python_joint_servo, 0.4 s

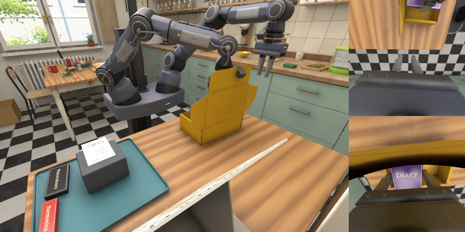R joints -33 60 5 56 -21 77 47, 531 100 120, -1 0 -100, -8 -100 0, 84. L joints 5 40 9 50 -22 92 -93, 590 283 226, -1 -8 -100, -100 8 0, 24. Torso joints 513. Base. Camera 947 -424 419, -72 50 -49, 58 81 -2
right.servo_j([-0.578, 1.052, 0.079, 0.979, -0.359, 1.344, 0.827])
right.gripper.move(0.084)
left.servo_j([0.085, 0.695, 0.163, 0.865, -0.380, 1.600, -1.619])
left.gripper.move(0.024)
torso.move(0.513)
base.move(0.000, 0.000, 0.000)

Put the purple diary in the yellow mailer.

right.servo_j([-0.576, 1.070, 0.077, 0.978, -0.361, 1.326, 0.829])
right.gripper.move(0.076)
